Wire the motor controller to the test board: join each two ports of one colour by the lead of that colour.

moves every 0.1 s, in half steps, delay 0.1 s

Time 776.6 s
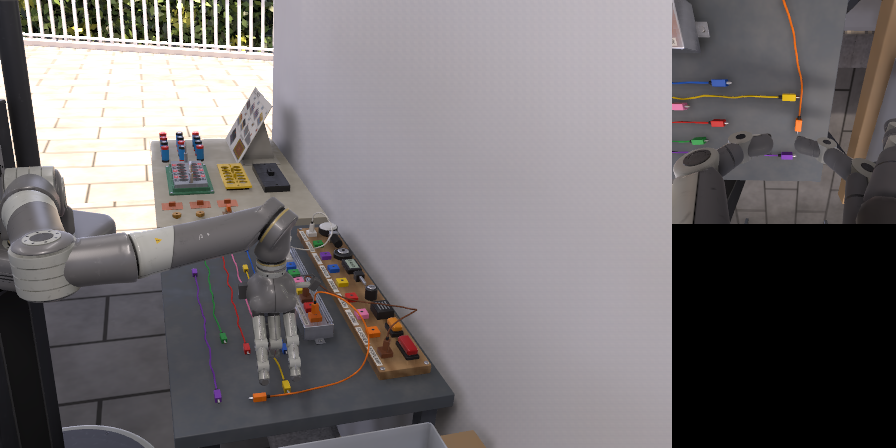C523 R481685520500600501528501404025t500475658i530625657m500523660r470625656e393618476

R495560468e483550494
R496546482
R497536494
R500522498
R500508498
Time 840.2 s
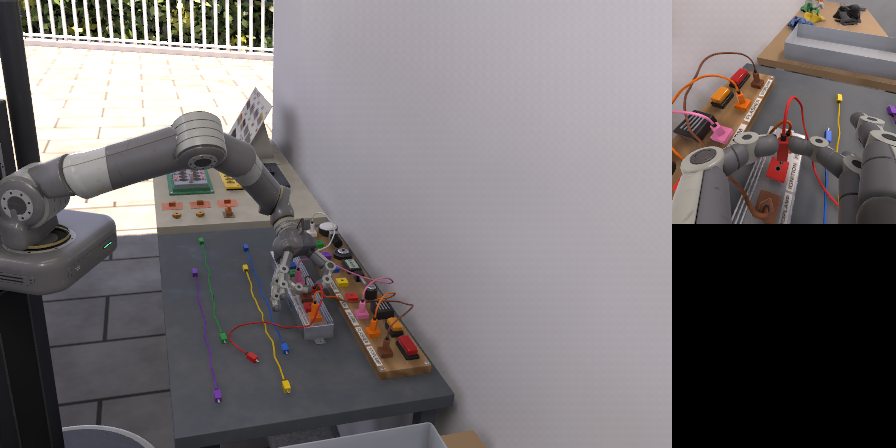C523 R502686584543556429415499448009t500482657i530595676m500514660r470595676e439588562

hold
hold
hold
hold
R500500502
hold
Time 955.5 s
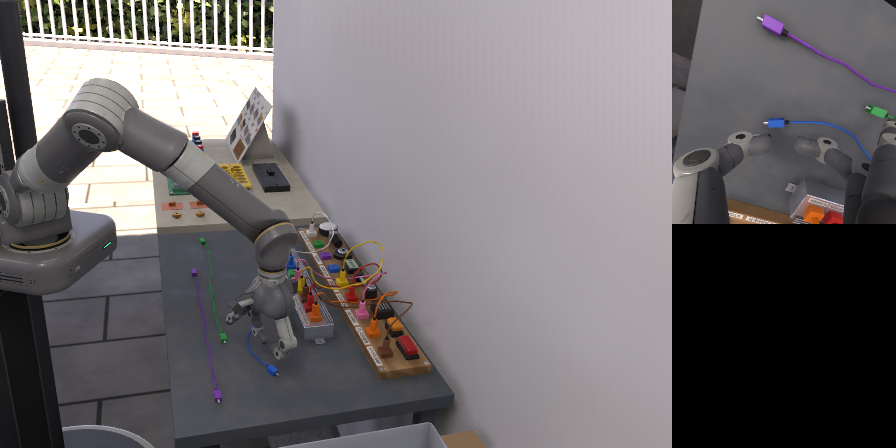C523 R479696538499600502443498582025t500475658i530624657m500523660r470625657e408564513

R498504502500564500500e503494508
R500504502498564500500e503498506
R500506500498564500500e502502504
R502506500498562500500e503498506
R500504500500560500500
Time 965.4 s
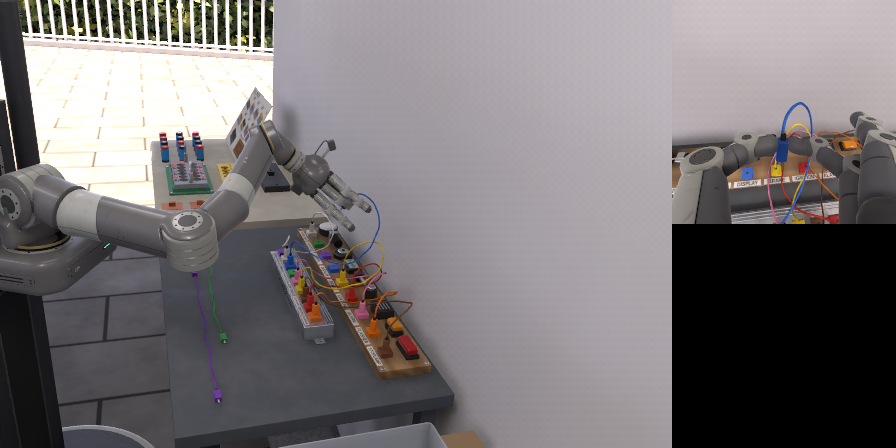C523 R522646632580558511515499401009t500481657i530595677m500514660r470608671e440631532

R494612557502548498500e515548629
R493608553502548498500e503550632
R492600545500540498500
R493590535500532500500
R498574522500520500500
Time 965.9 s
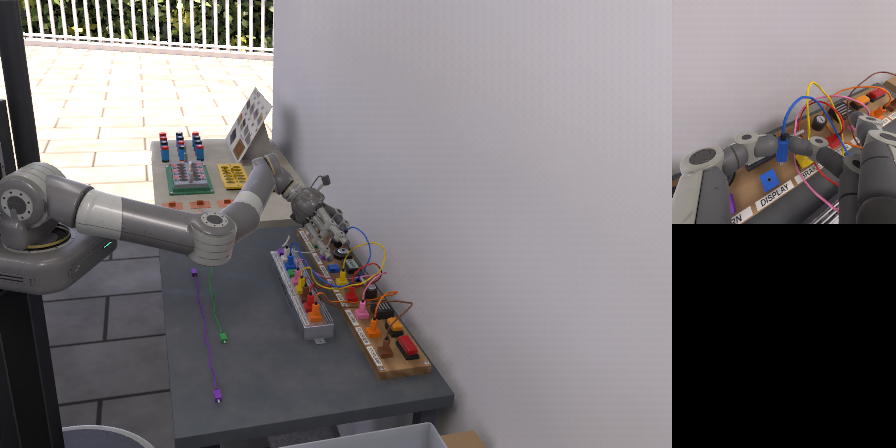C523 R520675646580556478473500404009t500481657i530595677m500514660r470608671e443644565

R499560514500508500500
R501546506e493520513
R500532502
R500516500
hold
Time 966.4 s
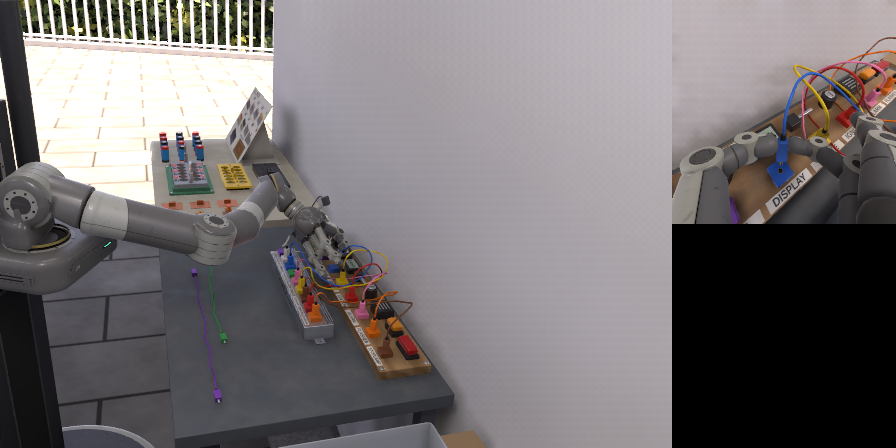C523 R520691650577556470464500407009t500481657i530595677m500514660r470608671e441649575

hold
hold
R496510502
R494518501m500494498
R494520501t500503499m500495498
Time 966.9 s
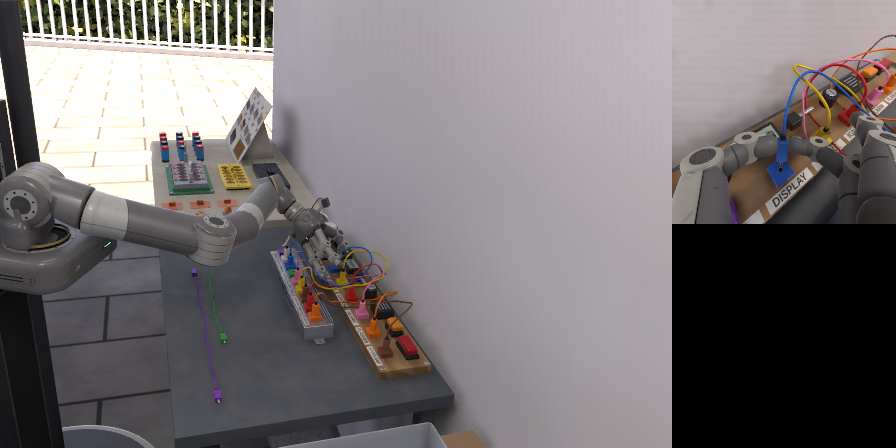C523 R520692650577556471464500407009t500481657i530595677m500514660r470608671e441650575

R496518500i500502499r500501499
R496514500i500503498r500502498
R496508500i500505497r500503498
R496502502502498504500i500505497r500505496
R494500503505496508500i500505498r500506496
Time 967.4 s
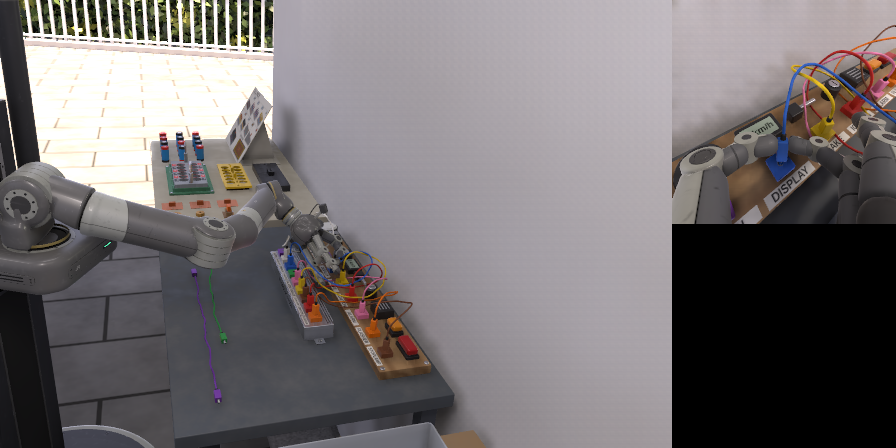C523 R519697650577556471465500407010t500481658i530597675m500514660r470606672e440651575

R490500505505492512500i500504498m500496498r500505496
R489500507505488514500
R488500505506486516500i500502499
R486502503506486518500r500505496
R488502501504486520500e502502476
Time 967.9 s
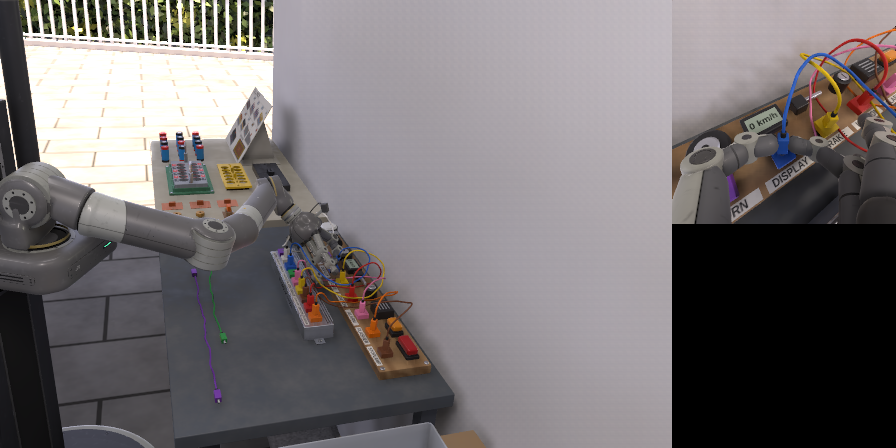C523 R516697652573566480473501404010t500481658i530603672m500514660r470607671e441650570

R490504503504486518500
R492504501503490514500
R494502501501492512500
R500502498
R506502497
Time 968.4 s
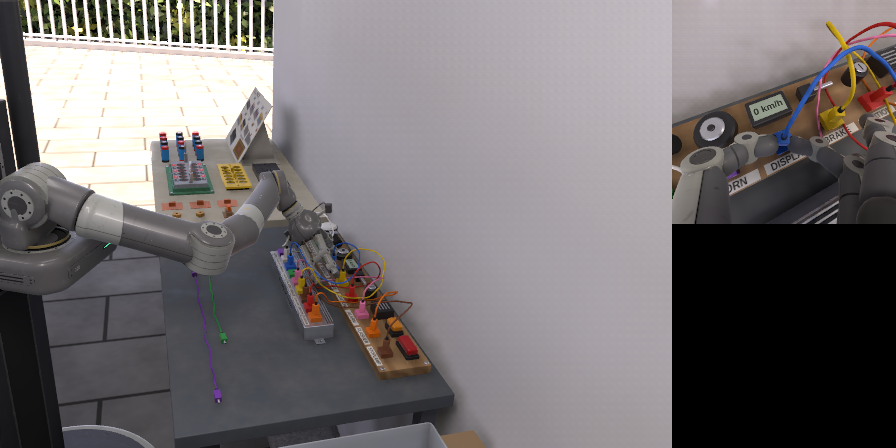C523 R514698653564576490484500401010t500481658i530604672m500514660r470606671e441650565

R504502498
hold
hold
Rt500502499i500501499r500507495
Rt500504498i500503498m500492496r500508494
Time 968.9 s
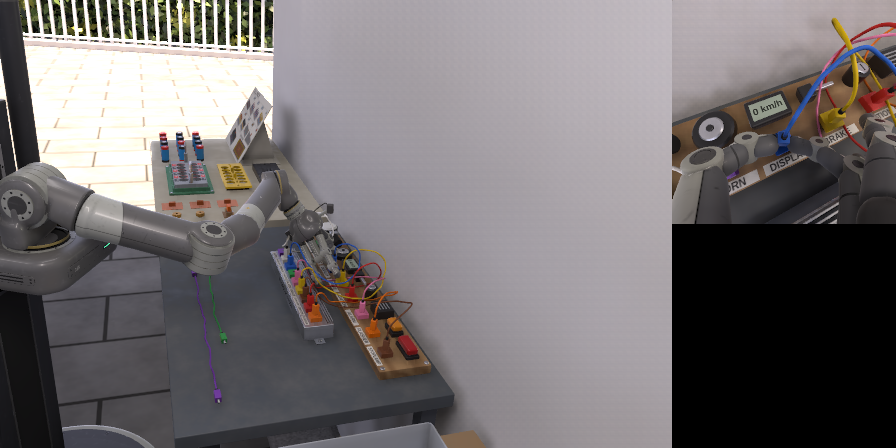C523 R514698652563577490484500401010t500481657i530604671m500514660r470607671e442650565

Rt500511495i500504498m500482490r500508494
Rt500518489i500501500m500472480r500506496
R500504500t500522486i500495503m500467475r500504497
R500506502r500501499
R498508500i500494503
R498512500i500494503r500497502
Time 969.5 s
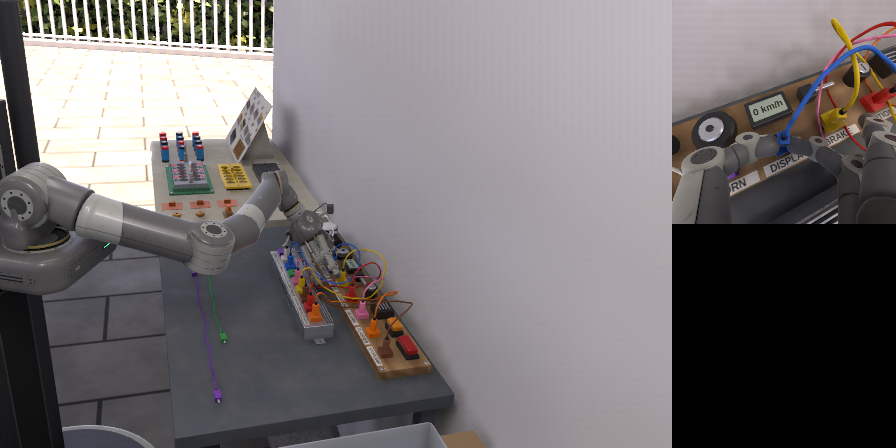C523 R514698652564577490484500401007t500483657i530603673m500513659r470608670e441650565

R498518502i500494503r500495503
R498522502
R500526502
R502528502i500497501r500498501
hold
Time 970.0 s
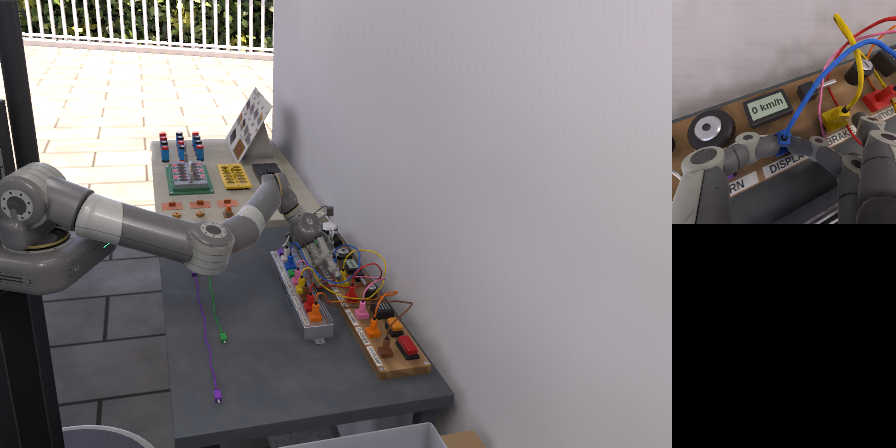C523 R514700652564576490485500401007t500483656i530596676m500514659r470603673e441650565

hold
R500516502t500521487r500498501
R498506502e498508498
R498502500
R498498500
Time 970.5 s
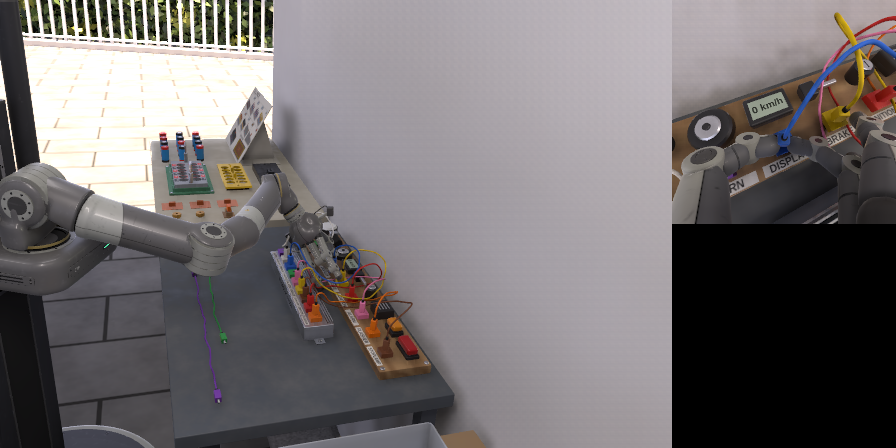C523 R514700652564577490485500401007t500483657i530594676m500514659r470601674e441651565

R498496502
Rm500466475r500499500
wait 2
Rt500519488i500503499m500469478r500502499
Rt500509494i500514493m500483489r500512493
Rt500497500i500526484m500502498r500521487
Rt500492502i500522486m500509501r500521486
R498498500t500491502i500516489m500510501r500522483
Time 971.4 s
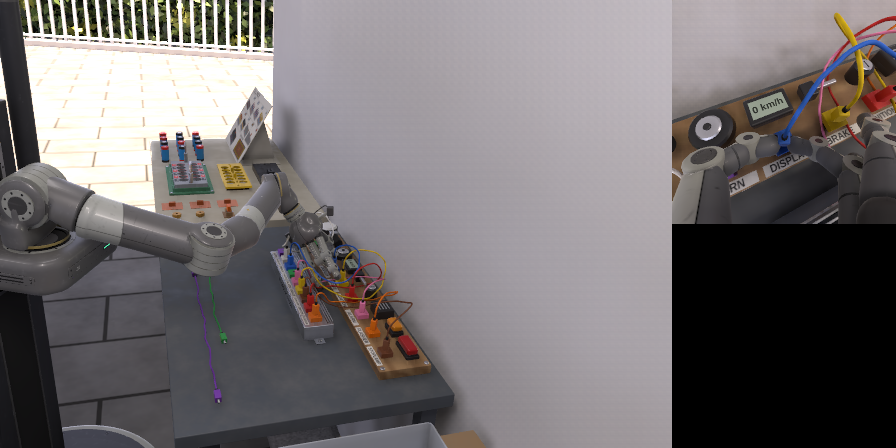C523 R514700652563577490485500401008t500483657i530606670m500514659r470605671e441650565

Rt500493501i500509492m500509501r500518485
R498498496t500497500m500504500r500516485
Ri500503497m500499500r500517483
Rm500498500r500517484
R493500495r500517484
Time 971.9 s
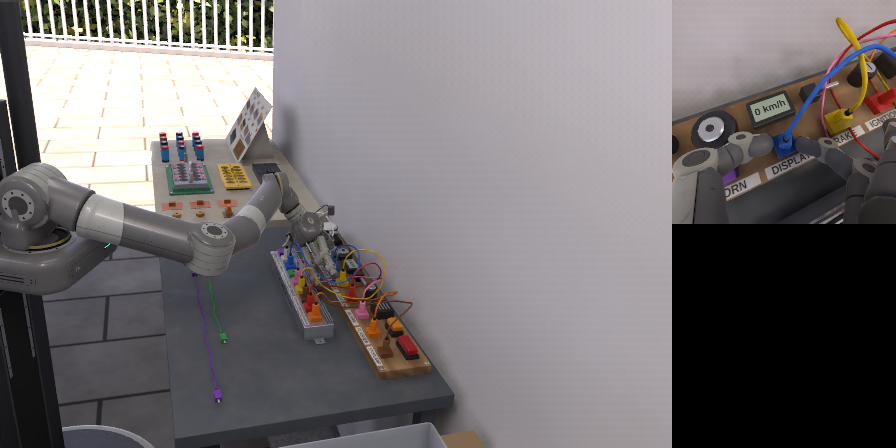C523 R515700653564577491486500401026t500475658i530624657m500524660r470618663e441650565

R489492495r500517484
R486476497r500516484
R483458514r500514486
R484448540e505474546
R484430546e503470552
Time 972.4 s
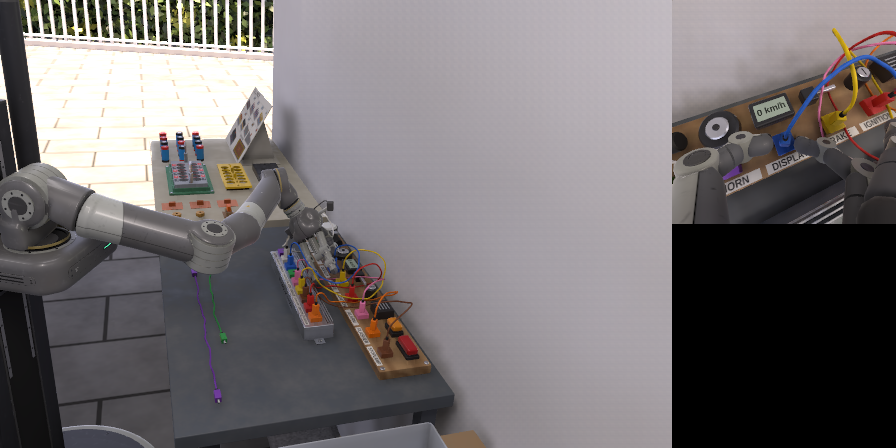C523 R513695654564577492487500401025t500475658i530625657m500523660r470630652e442648565

R482414526500504502500r500503497e507458529
R478404482501498508500r500499501e511456485
R470410441502492516500r500495505e510464439
R467426411502482522500r500493507e504480399
R463444395500466524500r500494506e496494382
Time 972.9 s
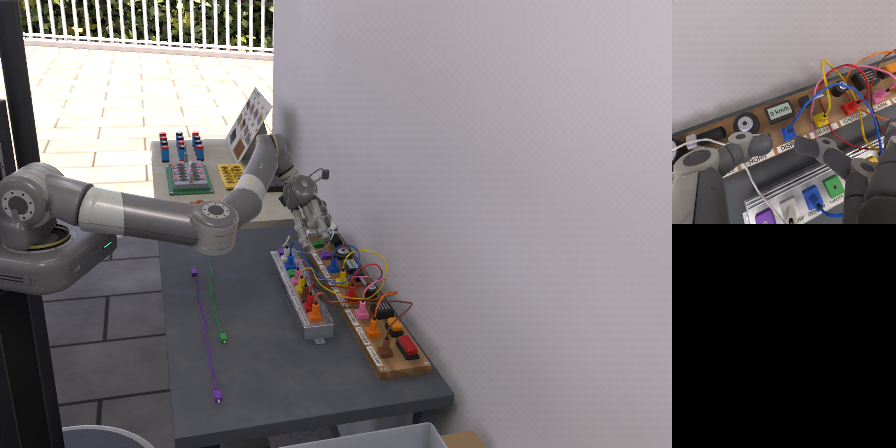C523 R507672654559580493488500401024t500475658i530625657m500522660r470630651e444638565

R462462385499456526500e483510371
R460474381495450529500e474518378
R458484380493446529500e469516393
R458492380491446527500e466510403
R458498380489446527500e465500413
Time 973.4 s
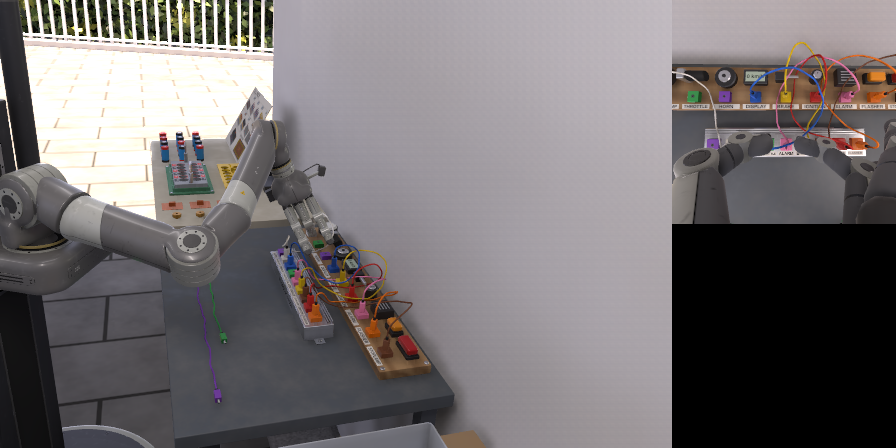C523 R495662624538592511530500404024t500475658i530625657m500522660r470625657e439641532

R458502380486446525500e464488417
R458504382484446524500e461458411
R458508382480446522500e459434412
R458512382480448518500e456430420
R456516384480448516500e448430423
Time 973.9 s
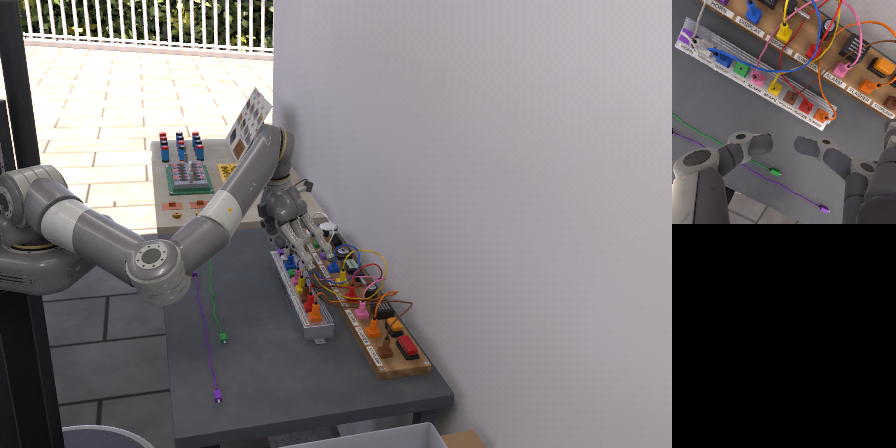C523 R483663591511599511573499432024t500475658i530625657m500522660r470625657e428636508

R456518384483446512500e438444424
R456522382489446507500e426474423
R456528382494446505500e416506424
R456532386496448502500e413522432
R459538390498448502500e410528441
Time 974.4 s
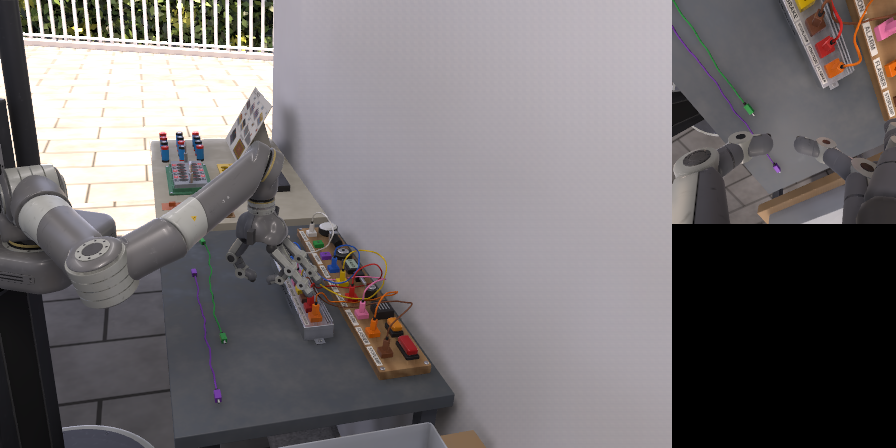C523 R471668559501600501597499478024t500475658i530625657m500522660r470625657e409628486

R459542392498448502500e408534449
R459552396498454502500e407542457
R464558401498464500500e410554469
R467562411498476500500e417550478
R473564426
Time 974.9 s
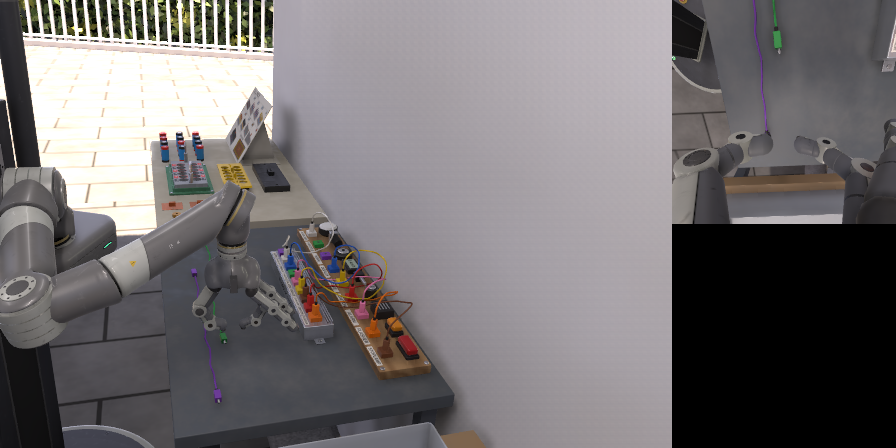C523 R459682529501600501597499523024t500475658i530625657m500522660r470625657e382640473

R478560446498498502500
R486552465
R492542479
R497532488e487538509
R500522496e493528509
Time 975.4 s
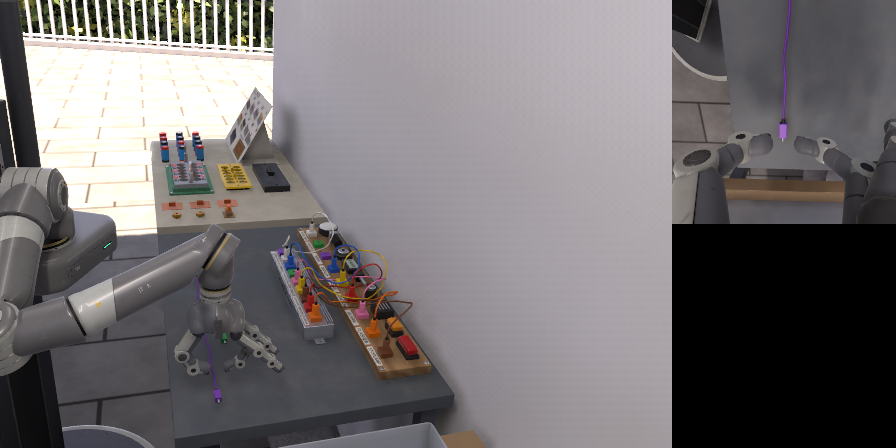C523 R454697515500600501596500527024t500475658i530625657m500522660r470625657e369653472

hold
hold
hold
R500512502e496500498
R502526504e494498497
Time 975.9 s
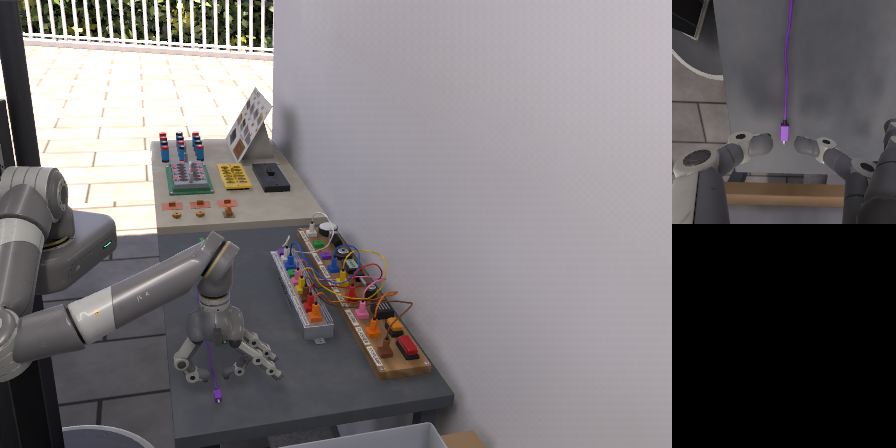C523 R454700515500600500596500527024t500475658i530625657m500522660r470625657e368657474

R504536504500502498500e494500499
R502538502e492502499
R500530500e492502499
R500520500e494500499
R500516500e496496498
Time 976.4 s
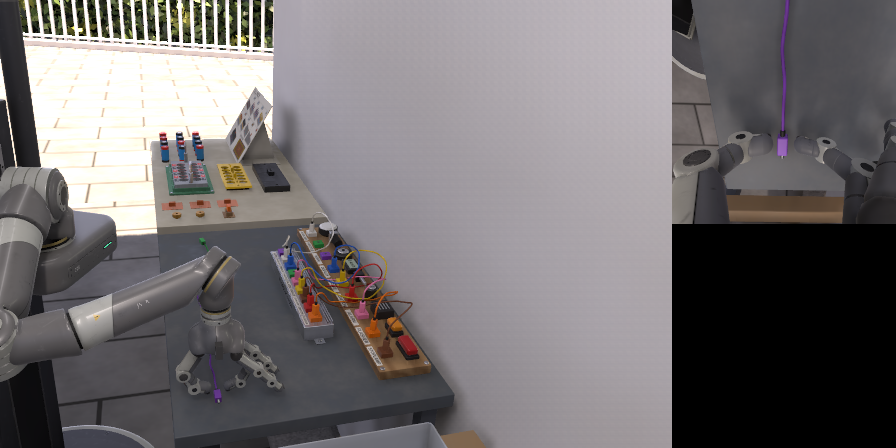C523 R455709515500600500596500527024t500475658i530625657m500522660r470625657e367657473

R500514500e498496498
R500510500e498498498
Re498502500
hold
Rt500501501
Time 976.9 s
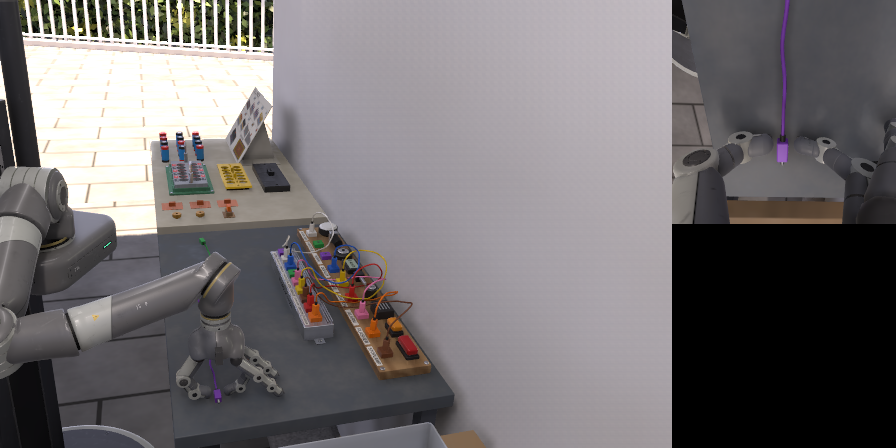C523 R455711515500600500596500527024t500475657i530625657m500522660r470625657e366655473

Rt500504501m500496501
hold
Rt500504500m500496500
Rt500503500m500495500
Rt500503500
Rt500503501m500496501
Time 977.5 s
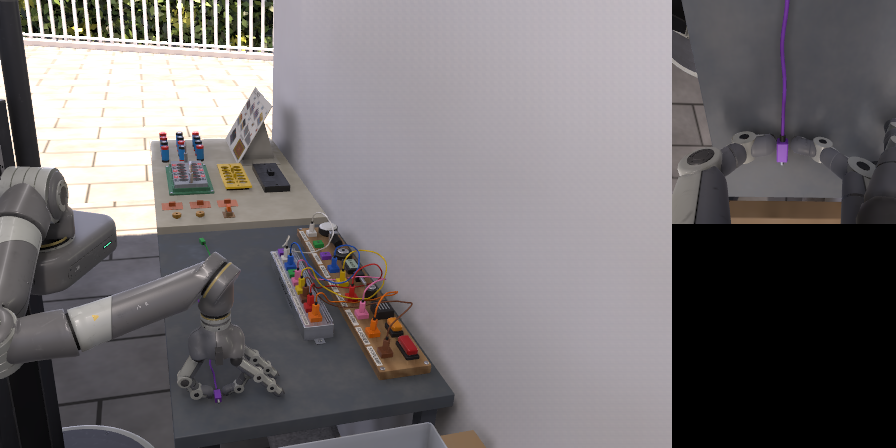C523 R455711515501600500596499527016t500479657i530625657m500518659r470625657e366656473

Rt500503501m500496501
Rt500499500m500499500
Rt500500499i500496504m500496498r500496504
Rt500502498i500493506m500494496r500493506
R498504500i500493506r500493506
Rt500504499i500492506m500494498r500492506
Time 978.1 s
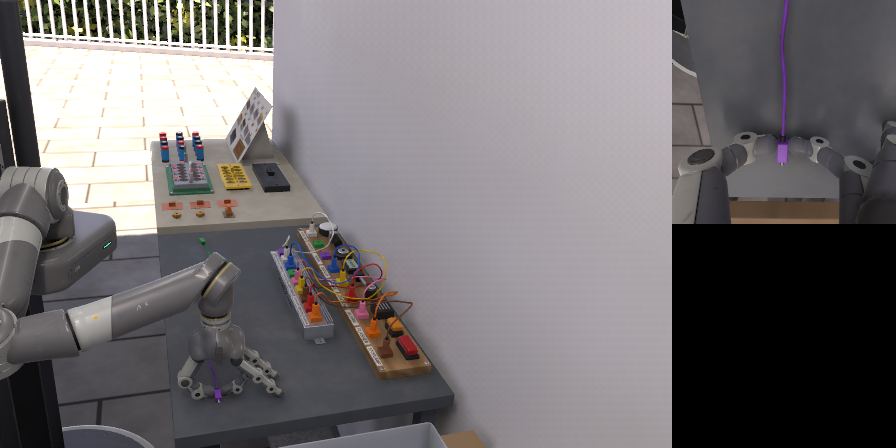C523 R455711515501600500596499527010t500480656i530622659m500514659r470622660e366656473

Ri500492506r500492506
hold
R500502500t500504499i500492506m500493497r500492506
R500496500
R498490500i500492506r500492506
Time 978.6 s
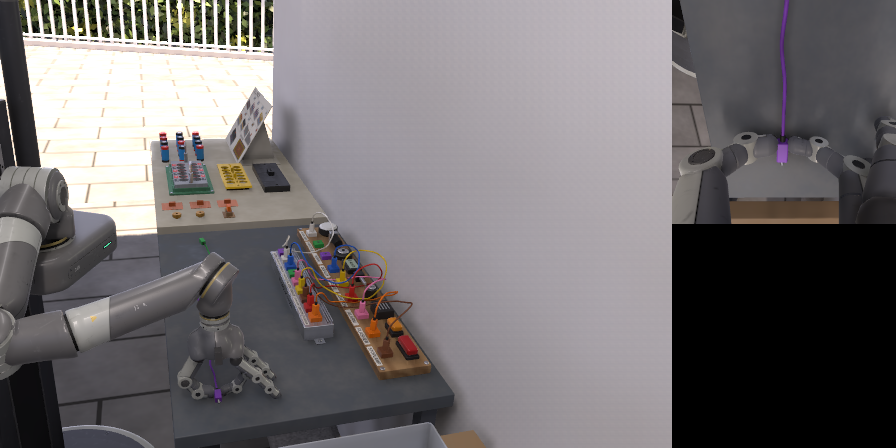C523 R455711515502600500596498527009t500481657i530617663m500514659r470617663e365656473

R498486500i500492505r500492505
R500480500i500492505r500492505
R500470500i500492505r500492505
R500464500i500492505r500492505e509470493
R500466500i500492504r500493504e508476495
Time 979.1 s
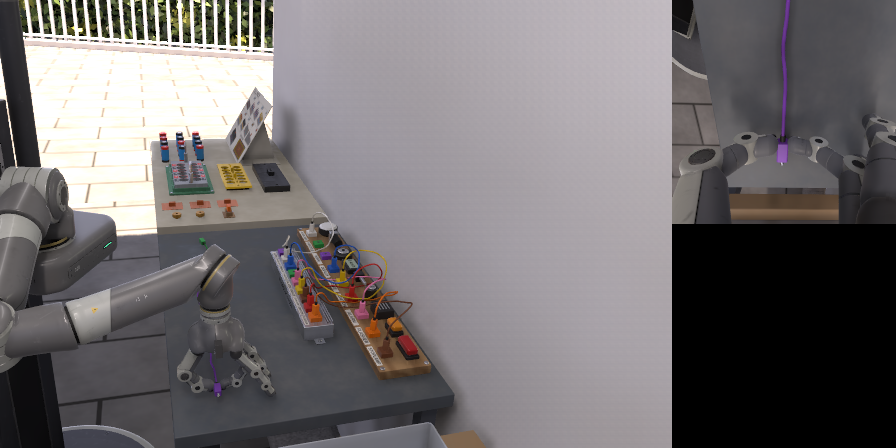C523 R455706515501600500596499527009t500481657i530606671m500514659r470606671e367651471

R500474502
R500486500
Ri500496502r500498501
hold
hold
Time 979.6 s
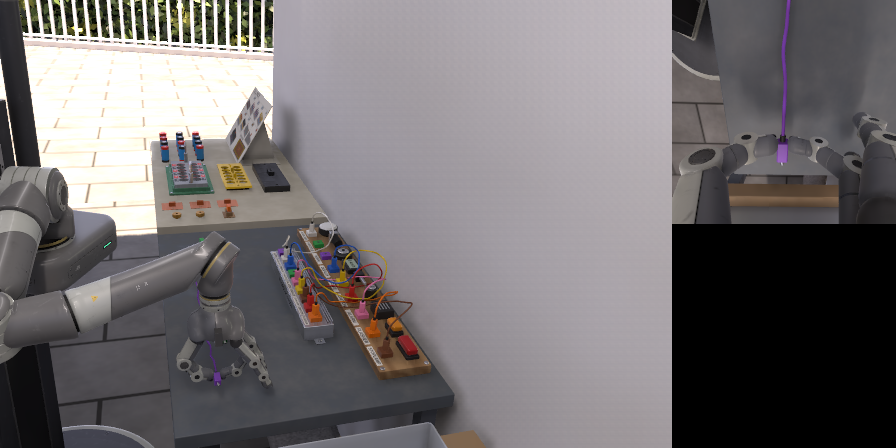C523 R455700515501600500596499527009t500481657i530597675m500514659r470599675e368646470

hold
hold
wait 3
R498482502
R497462510500502500500
R493448529500510500500e515446492
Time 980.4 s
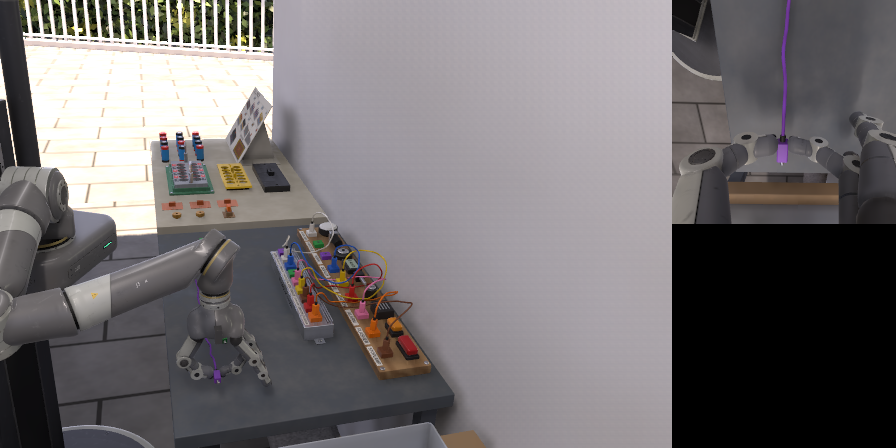C523 R454698516501600500596499526009t500481657i530595677m500514659r470598675e368645470

R489444549500520500500e521434494
R486448566500536500500e528424497
R485456576500550502500e536416502
R486464584502558502500e541416510
R487470590502564500500e546416518
